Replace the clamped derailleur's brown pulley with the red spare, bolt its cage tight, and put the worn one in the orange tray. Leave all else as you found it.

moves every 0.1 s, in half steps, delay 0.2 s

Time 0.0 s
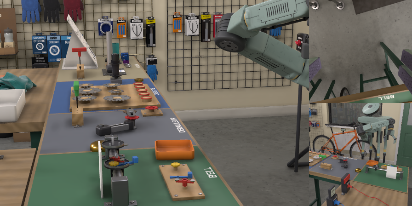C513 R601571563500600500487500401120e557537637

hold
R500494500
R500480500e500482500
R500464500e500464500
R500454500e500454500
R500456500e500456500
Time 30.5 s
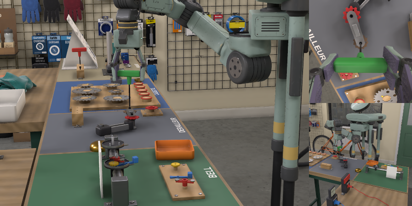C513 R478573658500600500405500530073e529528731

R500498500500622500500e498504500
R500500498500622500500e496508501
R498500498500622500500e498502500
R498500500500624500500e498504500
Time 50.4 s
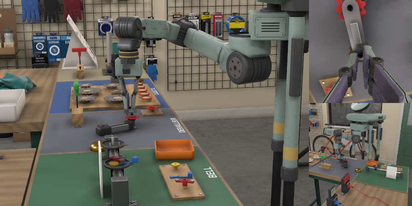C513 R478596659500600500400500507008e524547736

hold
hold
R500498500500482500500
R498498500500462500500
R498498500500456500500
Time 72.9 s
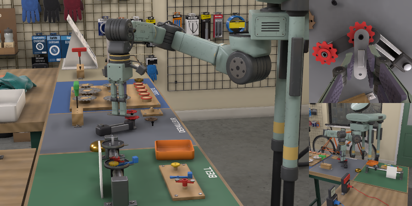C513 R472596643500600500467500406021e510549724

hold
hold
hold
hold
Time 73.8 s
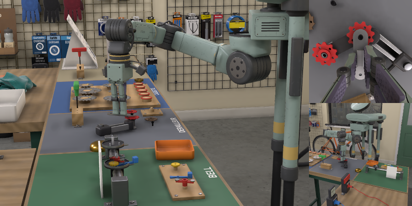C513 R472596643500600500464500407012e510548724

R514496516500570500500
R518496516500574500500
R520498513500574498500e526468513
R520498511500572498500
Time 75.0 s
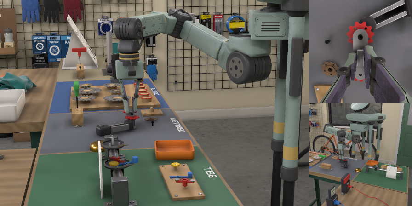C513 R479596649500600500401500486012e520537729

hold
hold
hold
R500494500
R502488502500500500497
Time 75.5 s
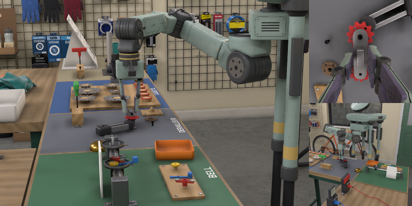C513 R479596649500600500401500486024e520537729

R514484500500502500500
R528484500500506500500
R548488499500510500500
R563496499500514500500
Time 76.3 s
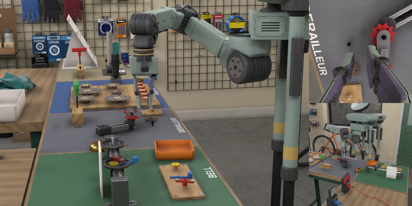C513 R491593649500600500400500496021e526534732

R506530499500512500500
R502520500500508500500
R500510500
hold
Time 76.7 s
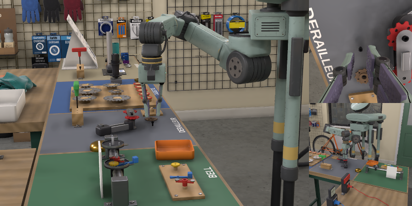C513 R496600648500600500400500505021e525540734

hold
hold
R500506500500500500497
R500514500
R500518500
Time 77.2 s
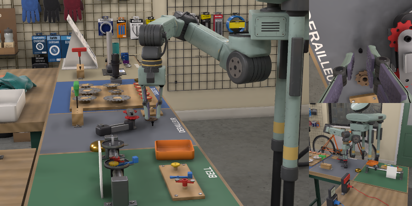C513 R496601648500600500400500507021e525540734

R500516500
R500510500
R500506500
hold
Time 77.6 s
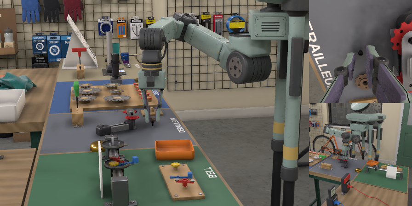C513 R496604648500600500400500507018e525541734

hold
R500500500500500500482
hold
hold
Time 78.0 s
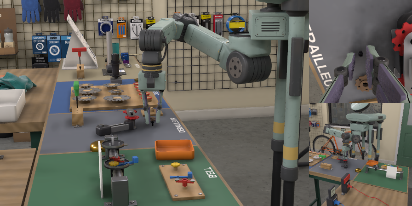C513 R496605648500600500400500507018e525542734

hold
hold
hold
hold
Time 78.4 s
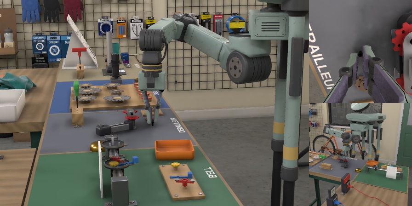C513 R496605648500600500400500507007e525542734

hold
R500496500
R500488500
R500478500
R500468500
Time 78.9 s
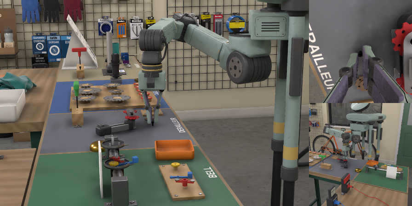C513 R496605648500600500400500507006e525542734

R498456500
R496446503
R483448510
R467458521
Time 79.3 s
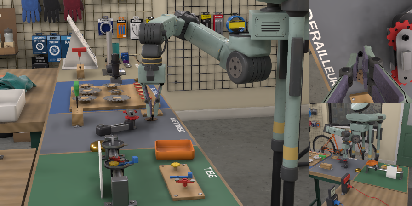C513 R496598648500600500400500507006e526539734

R446476532
R435492539
R439502539
R450504531
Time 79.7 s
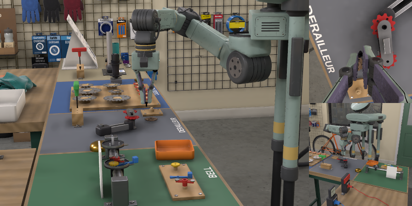C513 R490589652500600500400500507006e527537734

R467506521
R478506513
R489504508
hold
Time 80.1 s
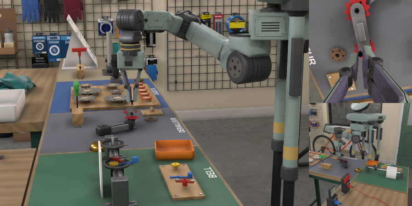C513 R479590659500600500400500507006e527540735

hold
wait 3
R500504498
R499510496
R499512496
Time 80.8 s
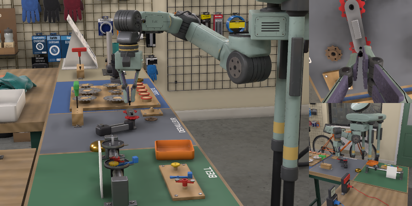C513 R478590660500600500400500507006e527540735

R500512498
R500510500
R500510500
R500508500
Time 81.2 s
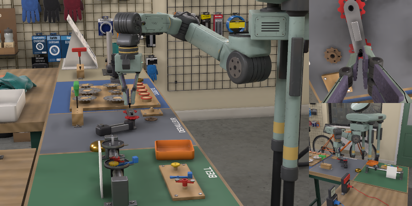C513 R478593659500600500400500507006e526541735

R500506500
R500506500
R500508500
hold
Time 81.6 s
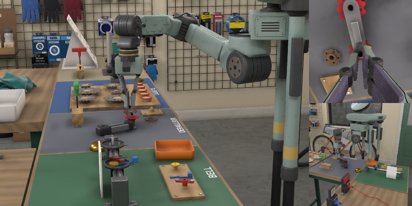C513 R478594659500600500400500507006e526542735

hold
hold
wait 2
R502500498
hold
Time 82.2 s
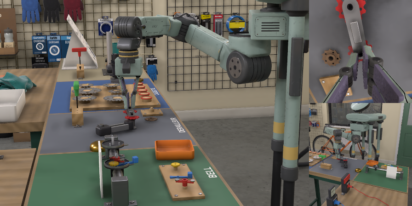C513 R478595659500600500400500507006e526542735

hold
R500500500
hold
hold
hold
R500500500500500500511
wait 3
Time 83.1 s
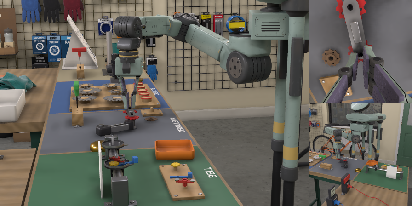C513 R478595659500600500400500507011e526542735

hold
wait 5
R500496500
R502492500
R502486498
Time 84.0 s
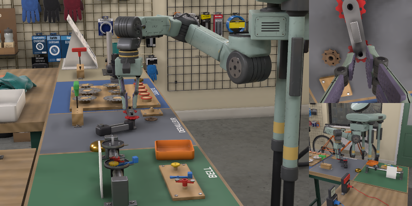C513 R478595659500600500400500507018e526542735

R500480500500502500540
R500468500500512500540
R498454500500522500540
R494436501500536500540
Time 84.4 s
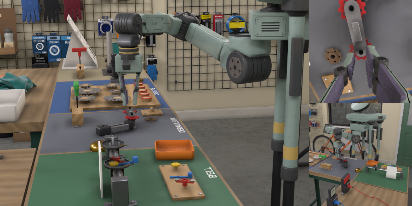C513 R478592659500600500400500508021e526541735

R486428502500548500540
R471430506500554500540
R453442511500554500540
R430462518500554500539e470496476
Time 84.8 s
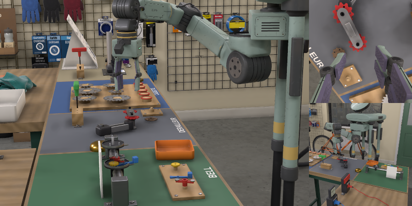C513 R476579660500600500407500536054e528533733

R414482522500552500500e456512474
R398494524500552500500e453506466
R392500525500552500500
R396502524500554502500
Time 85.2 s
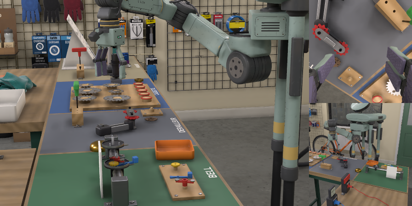C513 R461571664501600500427501568089e523529728

R408504523502554502500
R426506518502554502500
R443508514502550502500
R461510509500542502500
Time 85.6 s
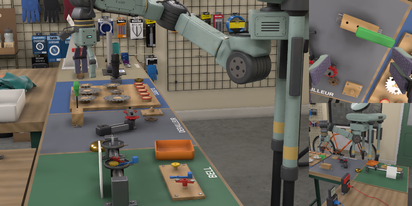C513 R440571668501600500459501591097e514529719

R476510505500530502500
R488508502500516502500
hold
hold
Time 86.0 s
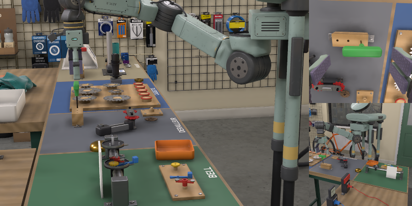C513 R433573670501600500485500599097e510529714

hold
R500512502498500500490
R501524504496500501500
R501534506
R501536504
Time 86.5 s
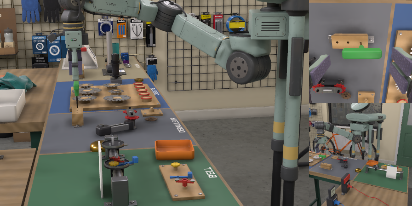C513 R433574670500600499486501599097e510530714

R500534500
R500528500
R500518500
R500514500
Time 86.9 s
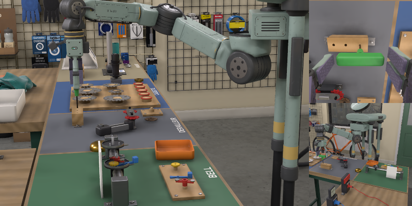C513 R433581671500600498486502599087e510533717

hold
hold
R500498500500500500460
R500500500500500500460
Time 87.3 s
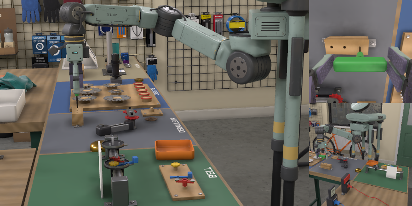C513 R433584671500600498486502599087e510534718

R500500500500500500460
hold
hold
R500500500500500500460
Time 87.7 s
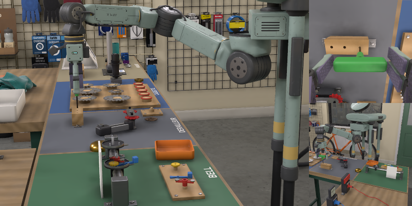C513 R433584671500600498486502599087e510534718

R500500500500500500460
R500500500500500500490
R500500500500500500490
R500500500500500500490
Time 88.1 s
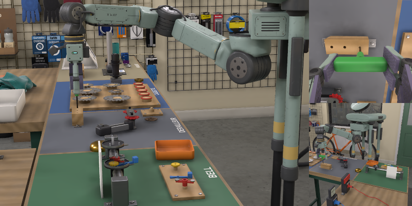C513 R433584671500600498486502599074e510534718

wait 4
R500488500
R500474500
R500454500
R502442500500496500500
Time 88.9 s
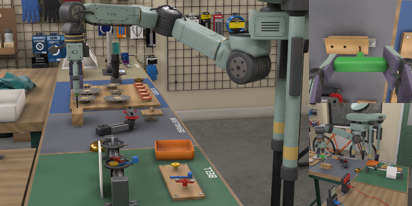C513 R433583671500600498486502599073e510534718

R506446499500478500500
R514458496500452500500
R525470492500422500500
R539478489500400502500
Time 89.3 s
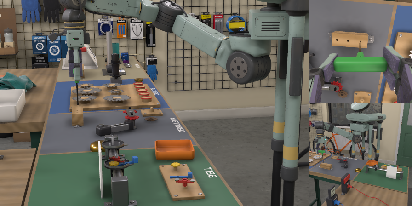C513 R434572671500600498475502597073e511530715

R554486484500388502500
R564492481500388502500
R570496480500388500500
R574498478500384500500
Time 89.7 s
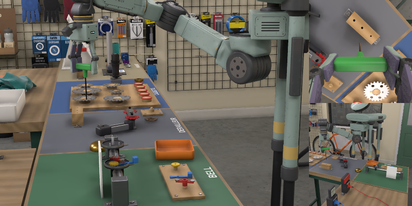C513 R443568668500600498418501557073e513530719

R574500478500386500500
R572500478500388500500e519508522
R566502481502388498500e519504518
R562500481502384500500e518498514
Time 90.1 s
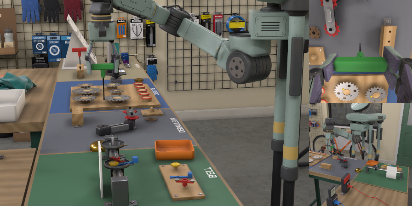C513 R458568663499600499402499479073e517535725

R554502482500386498500e512504513
R548504485500386498500e516492510
R541506488500386500500e507506509
R535508491500386500500e509502509
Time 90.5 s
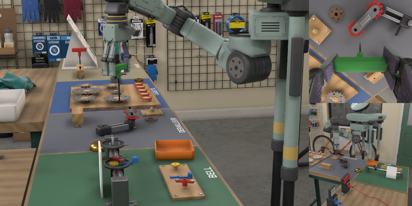C513 R470568660500600499449499414073e521535729

R525512492500388500500e503508506
R517512494502390500500e505500503
R510512497500408500500e496514503
R506508499500434500500e492520501
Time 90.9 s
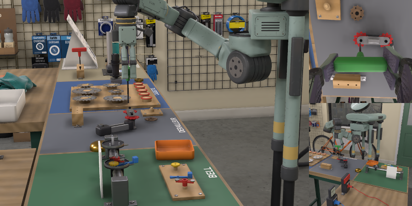C513 R477570658500600500528500404073e523536731

R502506500500464500500e492518501
hold
R500500500500498500500
hold
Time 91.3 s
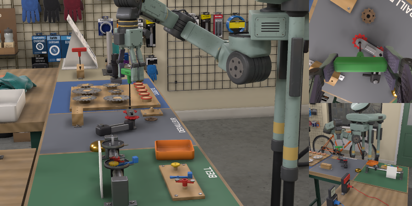C513 R478572657500600500564500423073e522539731

hold
R498502500
R498506500
R500510500
R500510500
R500506500
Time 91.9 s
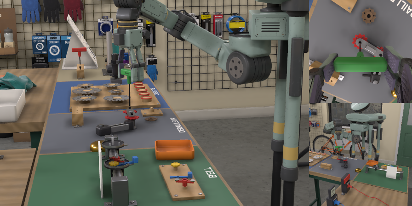C513 R478572657500600500564500423073e522539731

hold
hold
R500506500500546498500
R498506500500592500500
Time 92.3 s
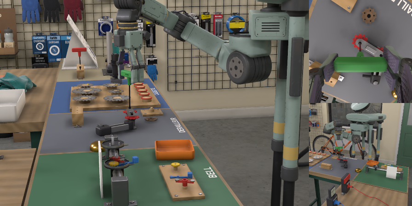C513 R478573657500600500564500423073e522540731

R498506500500612500500e530446498
R498502500500618500500
R498502500500618500500e518468496
R500502500500614500500e508488497
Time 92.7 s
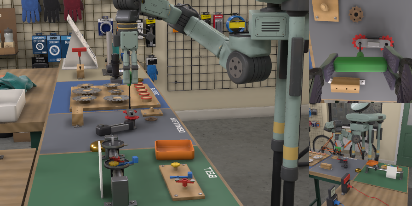C513 R477573657500600500507500400073e525534731

R500502502500614500500e504496499
R500502502500616500500e502500502
R500502502500618500500e500502502
R500502502500616498500e498504500
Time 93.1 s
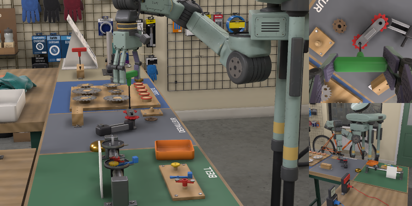C513 R477573658500600500431500428073e528528731

R500502502500616498500e498504500
R502502502500614500500e502496500
R502502502502616500500e500498500
R502502500500616498500e496506501
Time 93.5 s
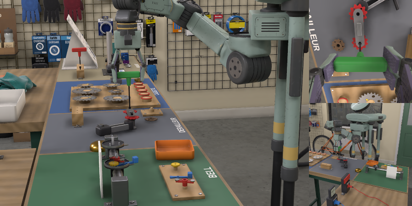C513 R477573658500600500400500504073e528529731

R502502500500614498500e500500498
R502502500500614498500e500500500
R502502500500616500500e502496500
R502502500500616498500e500498498
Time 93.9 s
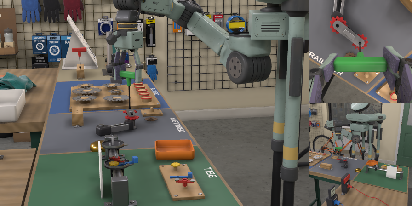C513 R478573658500600500435500576073e529529731

R502502500500618498500e494506499
R502502498500618498500e498502498
R502502498500614500500e497498496
R502502498500616500500e494506499
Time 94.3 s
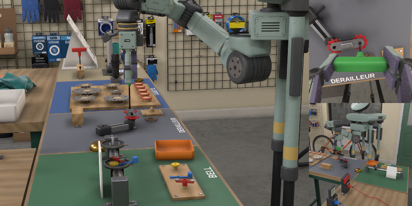C513 R478573658500600500514500599073e529529731

R500502498500614498500e496502499
R500502498500616498500e500498498
R500502498500616500500e500498498
R500500498500602500500e500498500
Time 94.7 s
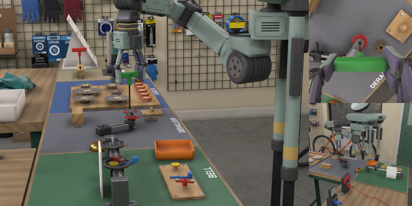C513 R478573658500600500583500556073e528529731

R500496500500544500500
R500490500500472500500
R500490502500418500500
R500496502500390498500e476542505
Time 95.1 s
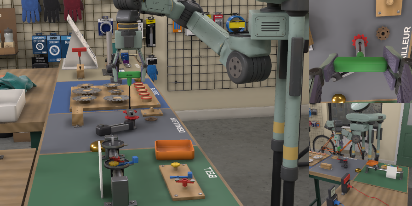C513 R478573657500600500599500511073e528528731

R500500502500380498500
R500500500500374500500e488522502
R498500500500374500500e502498502
R500498502500378500500e504492499
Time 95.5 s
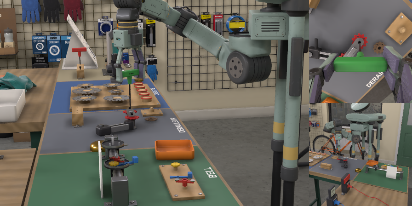C513 R478572658500600500562500578073e524536731

R498498502500376500500e500500500
R498500500500376500500e500502502
R498500500500376500500e498504500
R500500500500374500500e500500500
